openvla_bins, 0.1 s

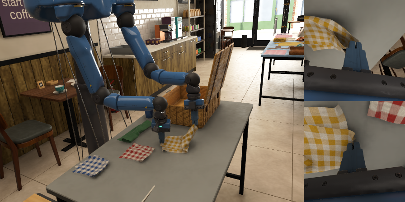R 54 210 1246, 7 87 48, -99 0 14, 2. L 224 113 1203, 7 100 7, 90 -3 -44, 2. Base. Camera 1451, -7 -94 -34

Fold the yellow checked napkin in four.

128 130 128 128 129 126 54 128 128 128 128 128 128 0 128 128 128
